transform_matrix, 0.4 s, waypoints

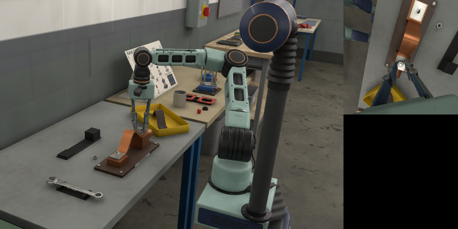R 438 -142 102, 0 1 -100, 86 51 0, 25. Base. Camera -135 1114 704, 31 -88 -37, -93 -36 7
matrix: -0.507 0.862 -0.005 0.438 0.862 0.507 0.006 -0.142 0.007 -0.001 -1.000 0.102; gripper: 0.025
base: 0.000 0.000 0.000

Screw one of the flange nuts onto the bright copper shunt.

matrix: -0.592 0.806 -0.004 0.438 0.806 0.592 0.006 -0.142 0.007 0.000 -1.000 0.102; gripper: 0.009
